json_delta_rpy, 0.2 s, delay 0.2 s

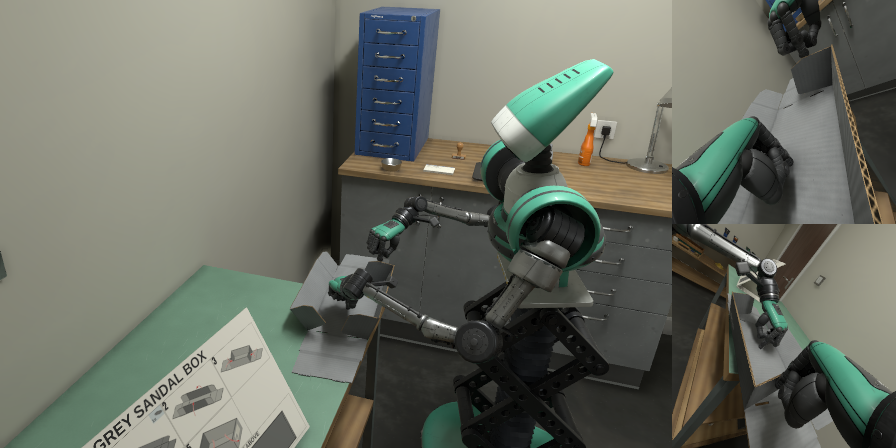R 415 -150 83, 26 27 -93, 64 67 38, 0, tips 21 44 81, 18 46 124, 6 43 74, -10 40 66, -22 39 60. L 503 0 15, 8 -23 -97, -30 92 -24, 0, tips 21 -44 80, 18 -44 123, 7 -43 75, -10 -41 66, -22 -39 60. Base. Camera 438 1374 926, 7 -90 -43, -100 -8 2

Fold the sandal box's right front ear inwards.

{"right": {"position": {"x": -14.4, "y": 19.5, "z": -8.9}, "rotation": {"roll": -0.8, "pitch": 0.6, "yaw": 0.2}, "index": {"index_x": -0.8, "index_y": 1.3, "index_z": 0.1}}, "left": {"index": {"index_x": -1.0, "index_y": -2.1, "index_z": 0.9}}}
